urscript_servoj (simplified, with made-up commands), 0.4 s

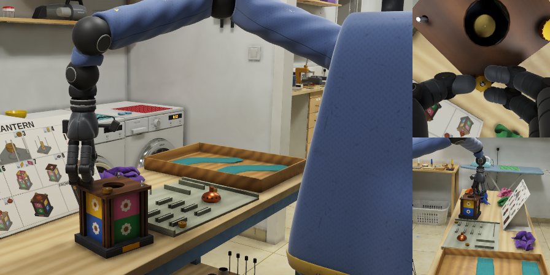R joints 114 3 -109 95 -71 22 55, 709 174 156, 0 0 -100, -59 80 0, 9, tips 0 -18 157, 15 13 160, -15 14 161. Torso joints 626. Camera -242 975 506, 58 -79 -19, -80 -59 2
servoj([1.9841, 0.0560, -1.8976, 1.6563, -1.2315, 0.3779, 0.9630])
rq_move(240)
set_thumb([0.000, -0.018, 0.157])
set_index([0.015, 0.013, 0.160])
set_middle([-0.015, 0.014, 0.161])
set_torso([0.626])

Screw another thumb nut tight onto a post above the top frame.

servoj([1.9754, 0.0592, -1.8879, 1.6551, -1.2376, 0.3716, 1.0871])
rq_move(255)
set_thumb([0.000, -0.008, 0.154])
set_index([0.015, 0.005, 0.155])
set_middle([-0.015, 0.002, 0.153])
set_torso([0.627])
